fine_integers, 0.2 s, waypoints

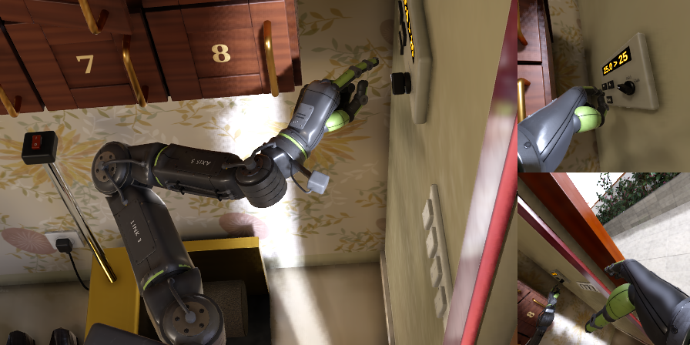R 313 -105 1443, -16 95 -27, 98 17 4, 96, tips 15 -12 123, 21 106 124, 4 106 125, -13 107 122, -28 104 102. L 341 533 1307, 77 41 -48, -13 -64 -76, 0, tips 33 -78 94, 30 -110 121, 5 -40 64, -10 -37 59, -22 -37 54. Camera 244 -309 2412, -6 55 -83, 99 -5 -10
31270,-10520,144348,-12393,-15272,-9900,9600,1492,-1201,12307,2112,10563,12425,393,10631,12533,-1256,10666,12163,-2812,10436,10223,34107,53337,130681,-21431,6022,-9487,0,3289,-7765,9449,2960,-11048,12135,526,-4042,6399,-979,-3746,5872,-2159,-3742,5447

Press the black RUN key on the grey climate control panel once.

31309,-10503,144345,-12402,-15266,-9907,9600,1492,-1200,12307,2112,10562,12425,393,10631,12533,-1256,10666,12164,-2812,10435,10223,33213,51828,131289,-21459,6049,-9467,0,3278,-7831,9493,2929,-11007,12154,525,-4057,6431,-1020,-3775,5928,-2154,-3743,5507
